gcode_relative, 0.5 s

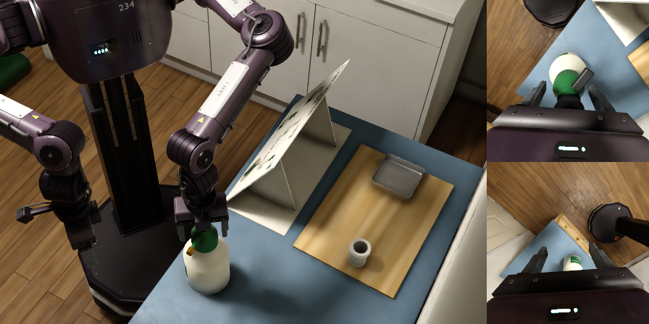R 518 -220 314, 0 1 -100, -100 6 0, 82. L 527 29 199, 0 0 -100, 31 95 0, 84. Base. Camera 1304 -225 1487, -56 26 -79, 42 91 -1

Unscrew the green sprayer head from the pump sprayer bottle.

T1 G91 G1 X-0.2 Y-0.5 Z0.0
T2 G91 G1 X-17.1 Y8.7 Z39.7 A-4.3 B-7.3 C-2.4 S110.0
